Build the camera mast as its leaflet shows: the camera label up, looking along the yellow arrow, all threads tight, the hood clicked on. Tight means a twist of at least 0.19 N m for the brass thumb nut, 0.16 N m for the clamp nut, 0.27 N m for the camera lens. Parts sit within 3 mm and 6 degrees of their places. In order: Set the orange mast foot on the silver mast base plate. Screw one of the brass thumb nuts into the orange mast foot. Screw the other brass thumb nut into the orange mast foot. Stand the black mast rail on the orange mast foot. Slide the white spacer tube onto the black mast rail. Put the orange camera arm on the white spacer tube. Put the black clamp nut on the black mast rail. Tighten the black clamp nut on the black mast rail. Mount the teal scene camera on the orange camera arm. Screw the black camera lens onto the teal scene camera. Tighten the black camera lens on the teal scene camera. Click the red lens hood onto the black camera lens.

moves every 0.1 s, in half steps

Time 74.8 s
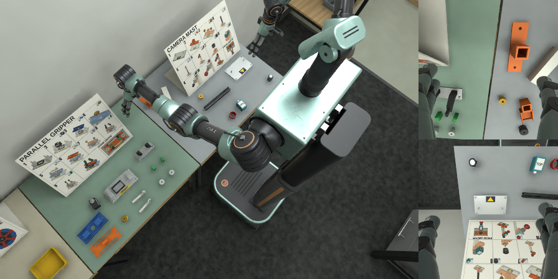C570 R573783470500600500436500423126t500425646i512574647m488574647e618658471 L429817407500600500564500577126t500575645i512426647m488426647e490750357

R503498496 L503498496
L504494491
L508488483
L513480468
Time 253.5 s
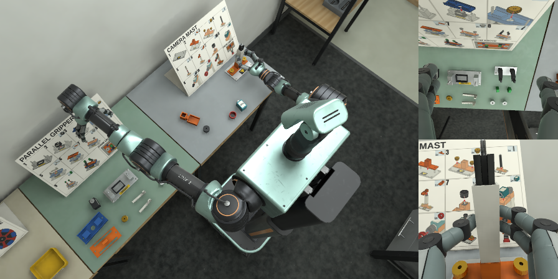C570 R555826483428500570570500572022t500480645i512518646m488518646e635786385 L399779363500600500568500573126t500575645i512426647m488426647e462733317

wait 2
Rt500521492i500482493m500482493
Rt500507498i500494498m500494498
Rt500499500i500501500m500501500
Rt500498500i500502500m500502500
Rt500497500i500503500m500503500
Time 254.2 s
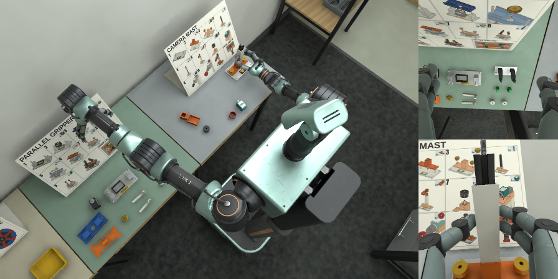C570 R555827483428500570570500572026t500477645i512520647m488520647e635786385 L399779363500600500568500573126t500575645i512426647m488426647e462733317

Rt500496500i500504500m500504500
hold
Rt500499500i500504500m500504500
Rt500499500
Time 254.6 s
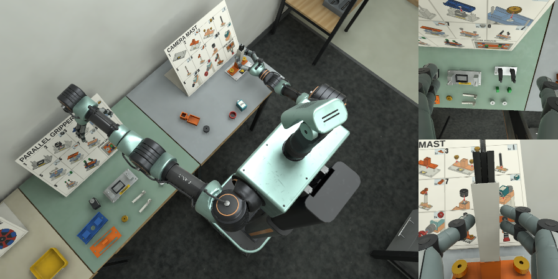C570 R555827483428500570570500572034t500474645i512525647m488525647e635786385 L398779363500600500568500573126t500575645i512426647m488426647e462733317

hold
hold
hold
R513498488
R526498473
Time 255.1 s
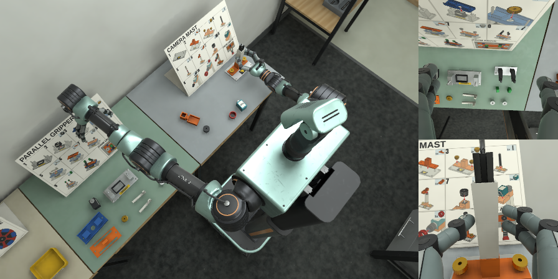C570 R557827482428501570570500572035t500473645i512526647m488526647e636786385 L398780363500600500568500573126t500575645i512426647m488426647e462733317

R542496456
R552496448
R547498453502500500500
R529498467
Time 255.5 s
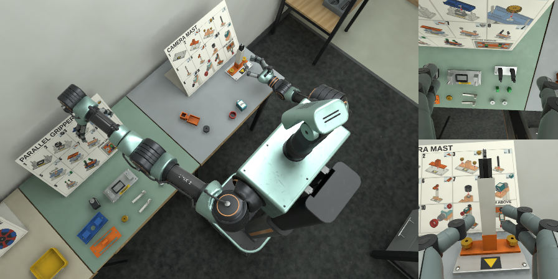C570 R567827472428500570570500572035t500473645i512526647m488526647e647782379 L399779363500600500568500573126t500575645i512426647m488426647e462733317

R514498482
hold
hold
hold
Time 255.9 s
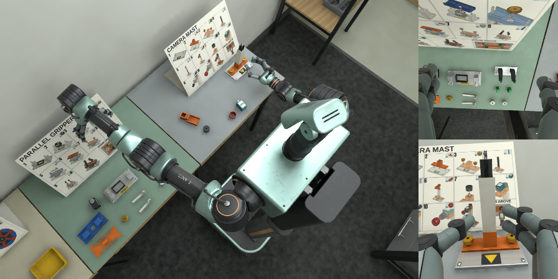C570 R568827471428500570570500572035t500473645i512526647m488526647e649781378 L398779363500600500568500573126t500575645i512426647m488426647e462733317

B500501501
B497509509
B493523525
B489537539
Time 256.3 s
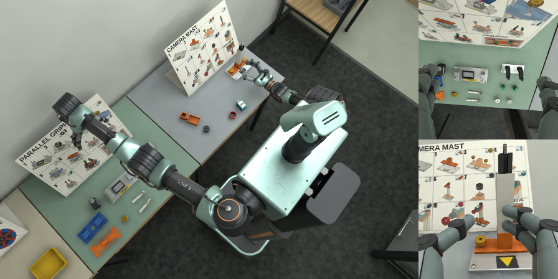C570 R557828466425500566566501575035t500473645i512526647m488526647e644781376 L394779349499600499564501577126t500575645i512426647m488426647e460733308

R493486484 B486544547
B486543546
B489535537
B494520521
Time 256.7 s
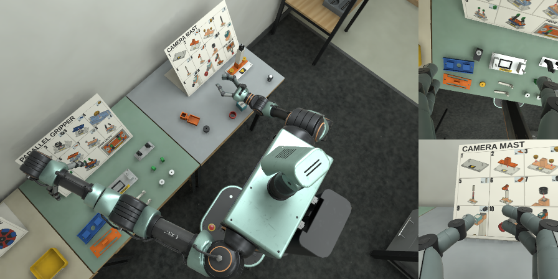C570 R528825441417500556556499583035t500473645i512526647m488526647e627781366 L380780304501600501554499584126t500575645i512426647m488426647e453733275

hold
hold
hold
hold
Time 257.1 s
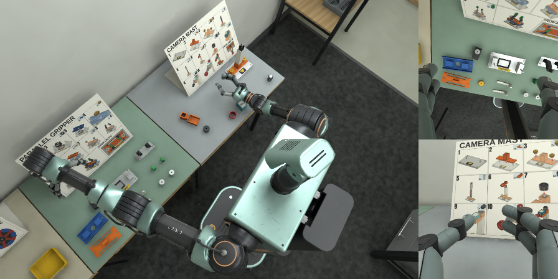C570 R530828445417500556556501583035t500473645i512526647m488526647e625781366 L382779309500600499554501584126t500575645i512426647m488426647e453733273

hold
hold
hold
hold
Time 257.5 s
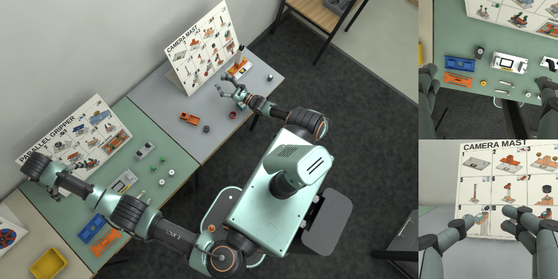C570 R529826442417500556556500583035t500473645i512526647m488526647e625781366 L381780306500600500554500584126t500575645i512426647m488426647e452733272

hold
hold
R480498496502498490500t500496500i500504500m500504500
R457500493503496478500
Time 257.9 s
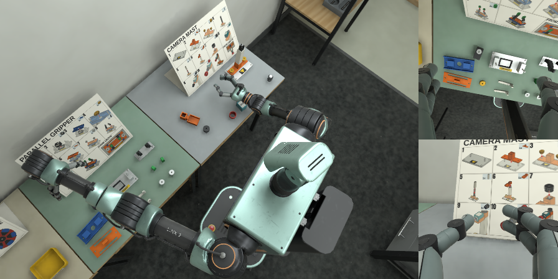C570 R526827443417504555555497584039t500472645i512528647m488528647e625781366 L382779307500600500554500584126t500575645i512426647m488426647e453733272

R429502489496496469500i500503500m500503500
R407506486488498461500
R400506481476502460500
R405506476467504462500
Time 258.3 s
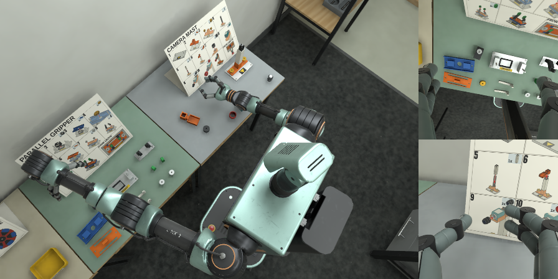C570 R506830440421533552553492584043t500469645i512529647m488529647e616786366 L381779307500600500554500584126t500575645i512426647m488426647e452733272

R414504470470504459500
R418504462471502455500
R427504460471500451500
R432504455470498447500
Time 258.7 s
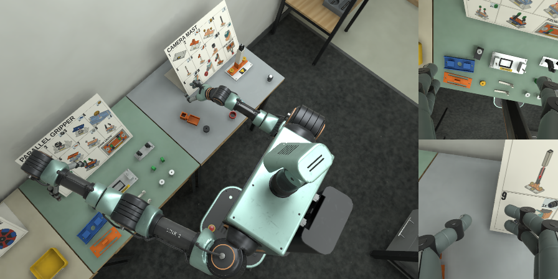C570 R488832431440568542551492585043t500469645i512529647m488529647e594792363 L381779307500600500554500584126t500575645i512426647m488426647e453733272

R441506449465496444500
R453506441461492441500
R471504433460490438500
R489502424460488438500
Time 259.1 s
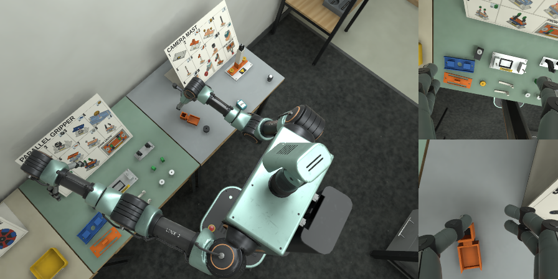C570 R480834417475596517543495590043t500469645i512529647m488529647e564788364 L381780307500600500554500584126t500575645i512426647m488426647e453733272

R506506432466490448500
R513512448474492460500
R512516470485494476500
R508516489
